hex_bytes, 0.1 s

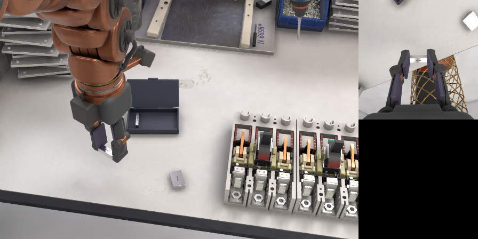R -104 611 509, 0 100 0, 82 0 -57, 29. Camera 675, 1 73 68, 100 -1 0

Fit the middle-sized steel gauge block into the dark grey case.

8C68138027F9801732C76
